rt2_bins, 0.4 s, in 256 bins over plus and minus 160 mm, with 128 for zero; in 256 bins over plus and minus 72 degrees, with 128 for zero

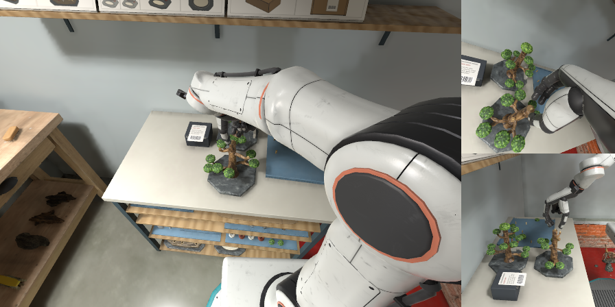R 557 169 259, 0 1 -100, 83 -56 0, 31, tips 21 40 177, 34 93 178, 9 93 178, -14 57 94, -30 55 84. Base. Camera 19 160 786, 65 2 -76, 3 -100 0

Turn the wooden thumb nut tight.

0 128 128 122 128 128 128 196 128 128 128 128 128 128 128 128 128 128 128 128 128 128 128 128 128 128
